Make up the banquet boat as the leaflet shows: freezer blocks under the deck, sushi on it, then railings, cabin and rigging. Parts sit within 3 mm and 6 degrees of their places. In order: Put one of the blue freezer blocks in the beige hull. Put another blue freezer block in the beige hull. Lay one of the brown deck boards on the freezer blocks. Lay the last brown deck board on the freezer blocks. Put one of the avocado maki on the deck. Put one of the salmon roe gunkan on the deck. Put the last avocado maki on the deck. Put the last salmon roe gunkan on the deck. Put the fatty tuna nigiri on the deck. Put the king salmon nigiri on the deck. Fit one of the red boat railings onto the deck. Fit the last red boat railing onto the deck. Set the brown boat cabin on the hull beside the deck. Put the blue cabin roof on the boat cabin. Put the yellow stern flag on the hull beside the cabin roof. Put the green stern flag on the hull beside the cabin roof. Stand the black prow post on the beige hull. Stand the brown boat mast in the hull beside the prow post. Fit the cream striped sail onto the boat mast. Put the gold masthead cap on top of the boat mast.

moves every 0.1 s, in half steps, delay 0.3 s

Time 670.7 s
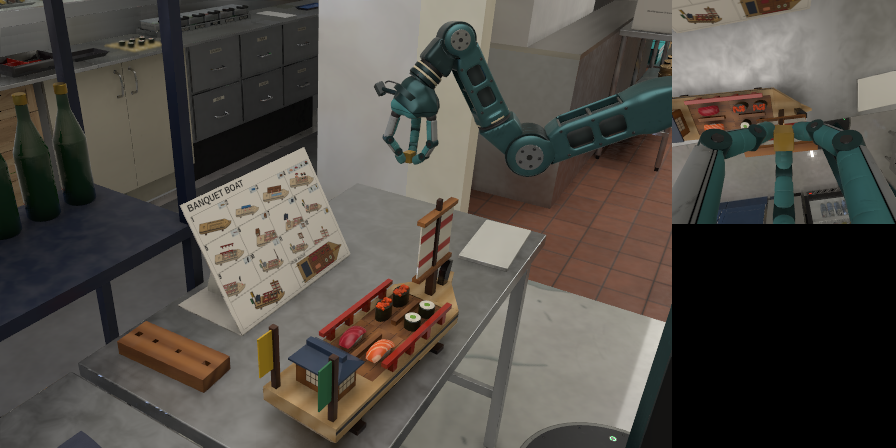C527 R544616549499600502595500531017t500481652i516509652m488507651e601610546

R495504503i495493497m501498499 B490499508
Ri495494497m501498499
Ri495494497m501498499
Ri495494497m501498499
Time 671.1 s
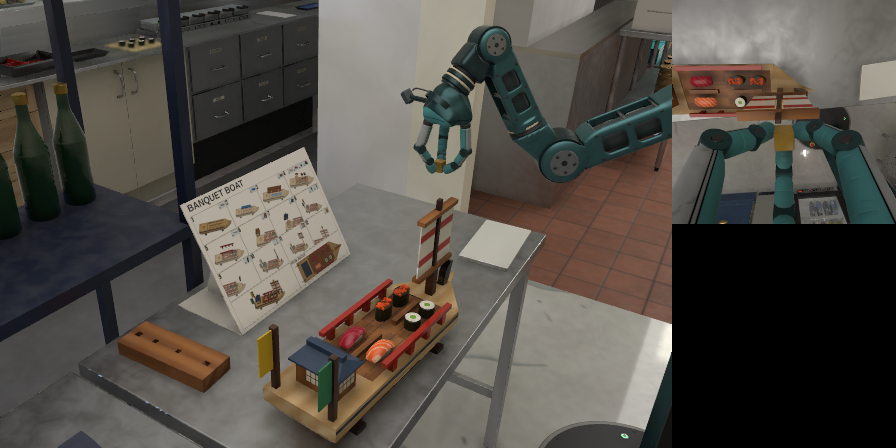C527 R556616539499600502592500538017t500481652i516509652m488507651e613610540

Ri495494497m501498499
Ri495494497m501498499
Ri495494497m501498499
Ri495494497m501498500
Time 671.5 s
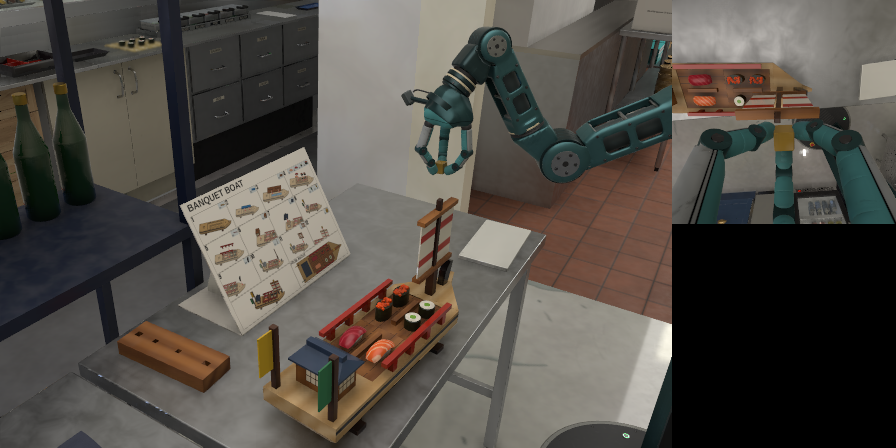C527 R556617539499600502592500538017t500481652i516509652m488507651e614610541

Ri495494497m501498500
Ri495494497m501498500
Ri495494497m502498499
R501500499i495494497m502498499
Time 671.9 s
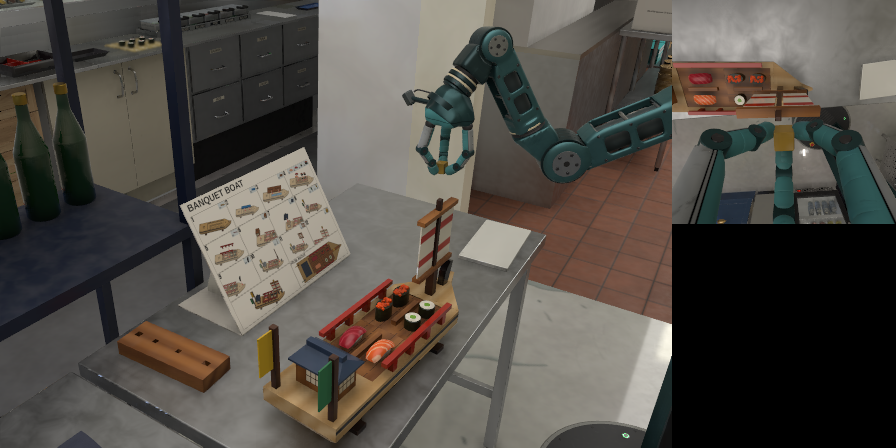C527 R556616538499600502592500539018t500481652i516509652m488507651e614610540

R501504499i495494497m501498499
R498510496i495494497m501498499
R498514493499500499500i495494497m501498499
R498520493i495494497m501498499
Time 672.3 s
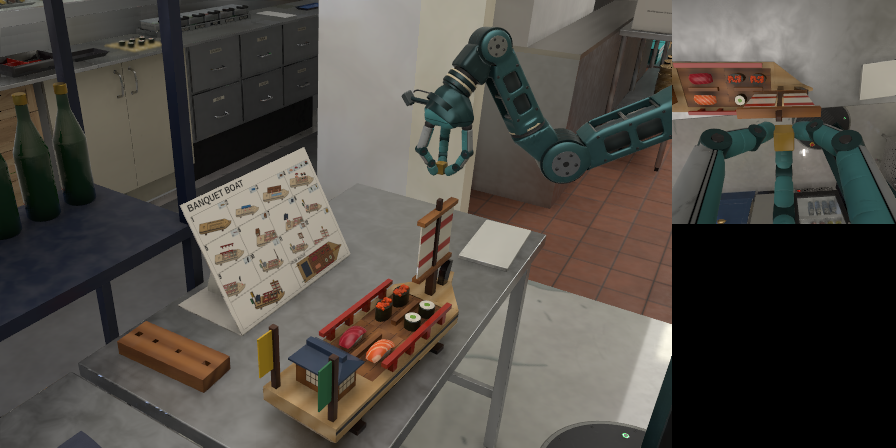C527 R556616538499600502592500539017t500481652i516509652m488507651e614610540

R498526493497500500500i495494497m501498499
R498528493497500500500i495494497m501498499
R500526494i495494497m501498499
R500522497i495494497m501498499
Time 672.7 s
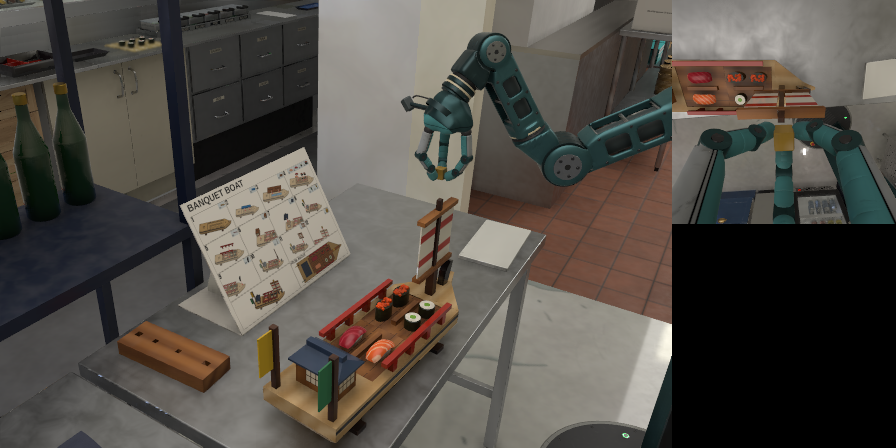C527 R556620537500600501592499539017t500481652i516509652m488507651e615612539

R500516500i495494497m501498499
R500508500i495494497m501498499
R500502500i495494497m501498499
Ri495494497m501498499
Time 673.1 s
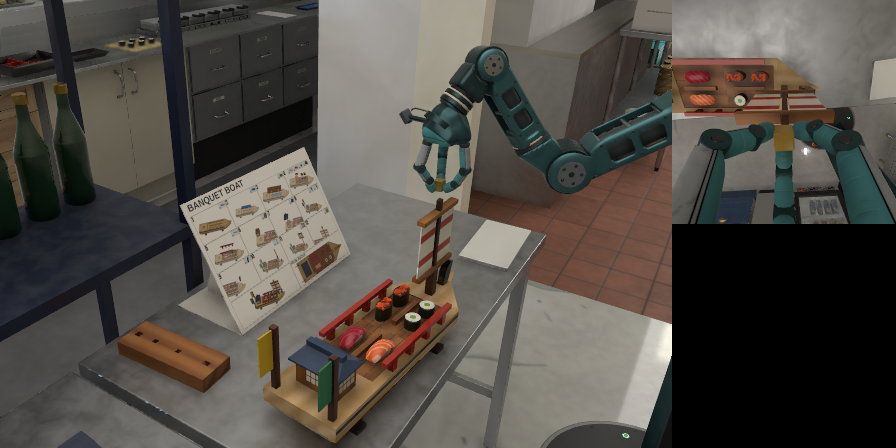C527 R556625536500600500592500539017t500481652i516509652m488507651e617615539

Ri495494497m501498499
Ri495494497m501498499
R503502500503502500500i495494497m501498499
R504506498504504501500i495494497m501498499
R506508497506506500500i495494497m501498499
R503508497i495494497m501498499
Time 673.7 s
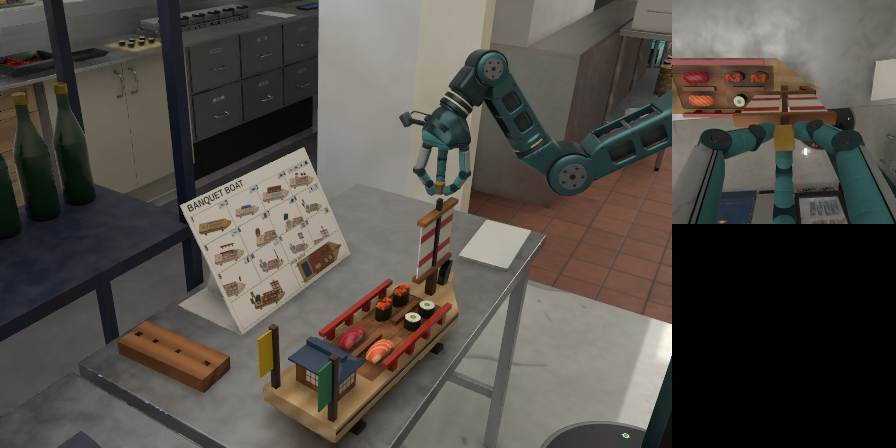C527 R556626536500600500592500539017t500481652i516509652m488507651e618616539

R501508499i495494497m501498499
R500508500501500501500i495494497m501498500
R500508500i495494497m501498500
R501508501i495494497m501498499
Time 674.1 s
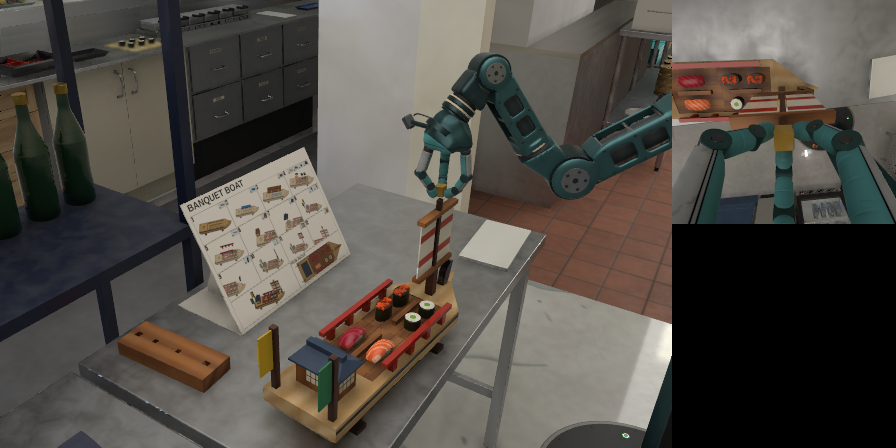C527 R557628536500600503593499536017t500481652i516509652m488507651e619618537

R501508501i495494497m501498499
R500510500i495494497m501498499
R500510500i495494497m501498499
R500510500i495494497m501498499
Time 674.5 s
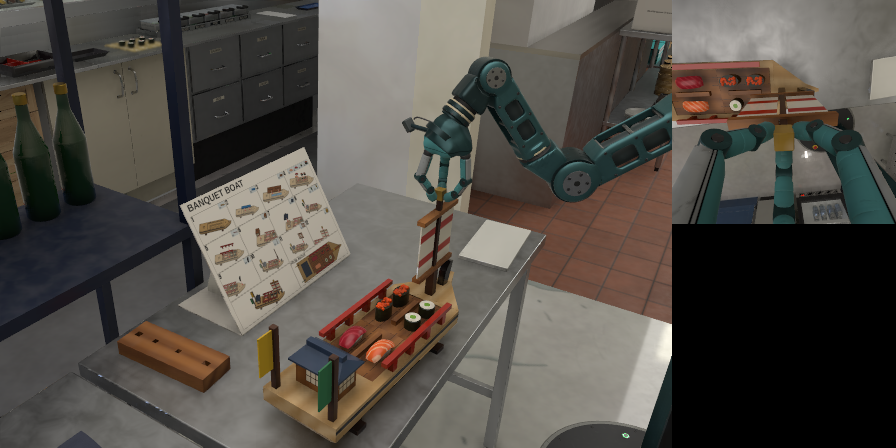C527 R557630536499600504593499536018t500481652i516509652m488507651e620619537

R500508500i495494497m501498499
R500506500i495494497m501498499
Ri495494496m501498499
Ri495494496m501498499
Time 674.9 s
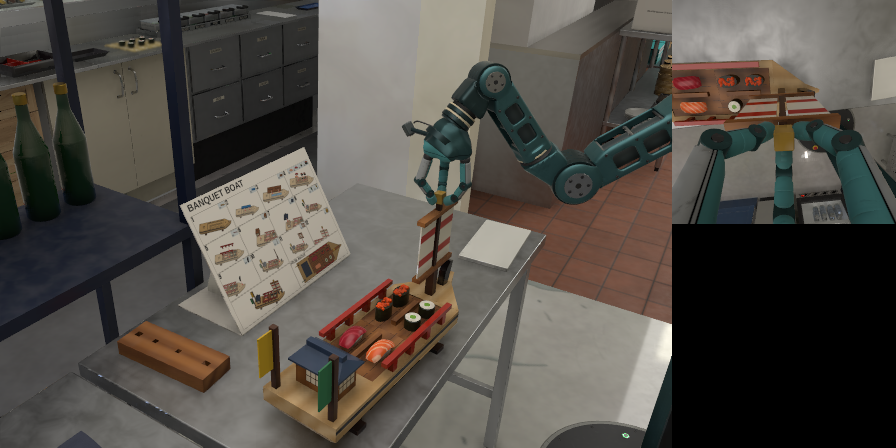C527 R557632536499600504593499536017t500481652i516509652m488507651e621620537

Ri495494497m501498499
Ri495494497m501498499
Ri495494497m501498499
Ri494493497m501498499
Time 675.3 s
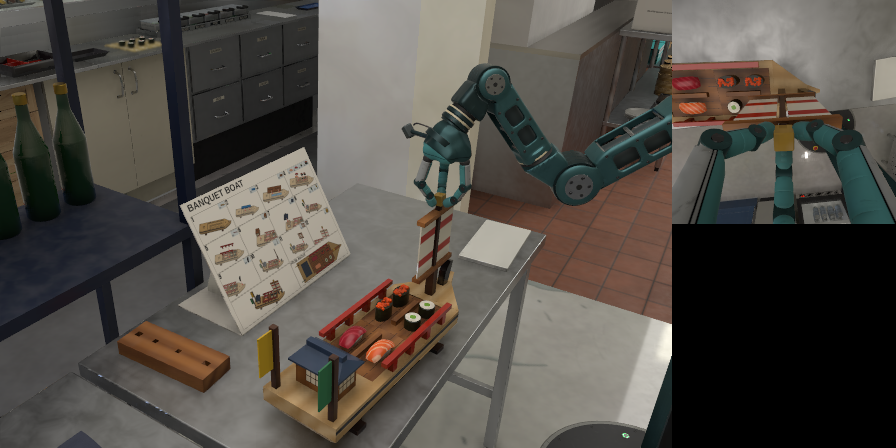C527 R557632536499600504593499536017t500481652i516509652m488507651e621621537

R501498501i494493497m501498499
Ri494494497m501498499
Ri495494497m501498499
Ri495494497m501498499
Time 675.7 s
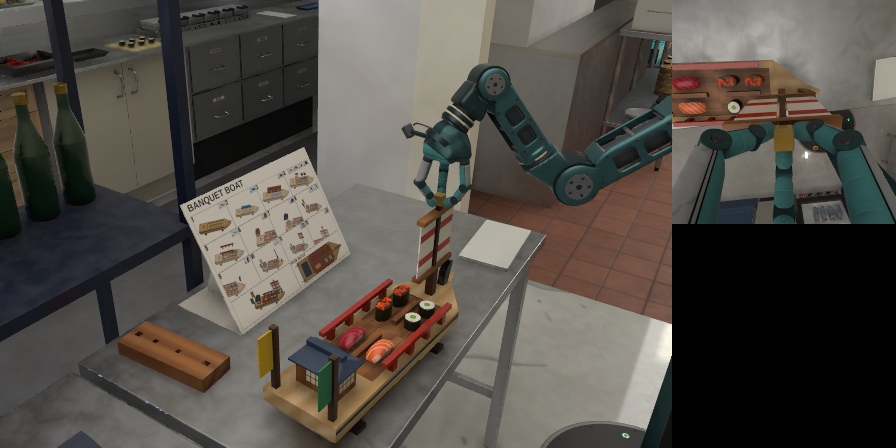C527 R557632536499600504593499536017t500481652i516509652m488507651e621621537

Ri495494497m501498499
Rt500503499i497497499m500499500
Rt500499500i499500500
Ri501500500m499501500
Rt500498500i501501500m498501500
Rt500498500i502501500m497502500
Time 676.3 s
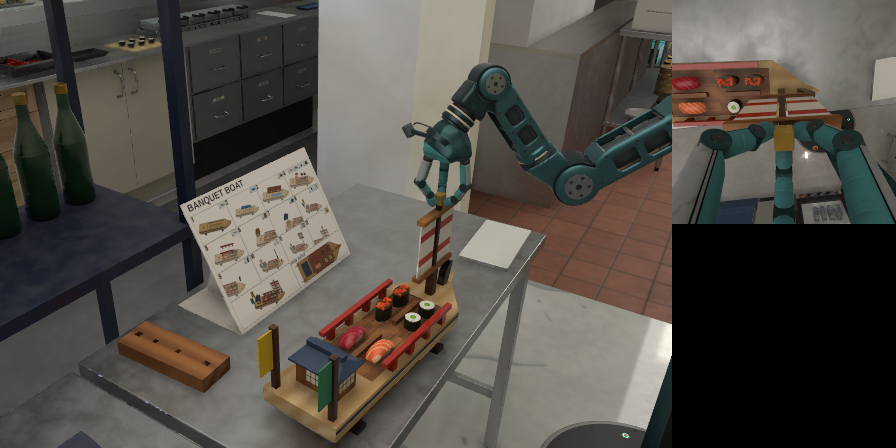C527 R557632536499600504593499536018t500481652i516509652m488507651e621621537

Rt500497500i503501500m497502500
Rt500497499i504502499m497502500
Rt500498500i503502500m495503501
Rm495503501
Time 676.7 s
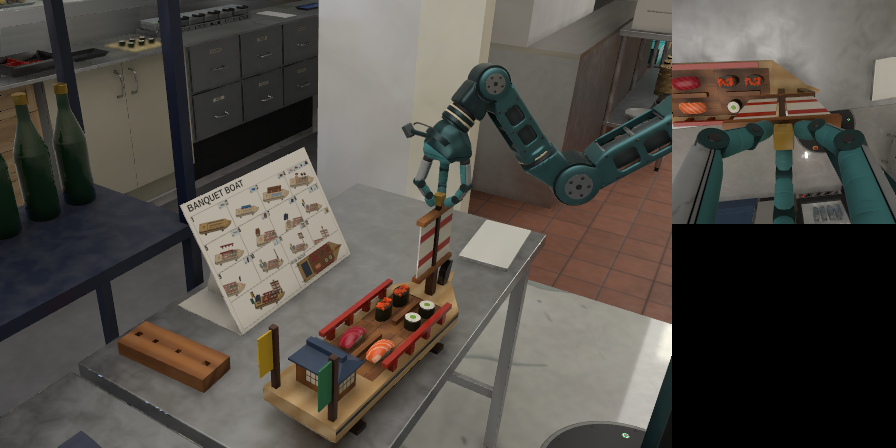C527 R557632536499600504593499536023t500478652i518510653m486508651e621621537

Rm495503501
Rt500499500i501501500m497502501
Rt500499500m498501501
hold
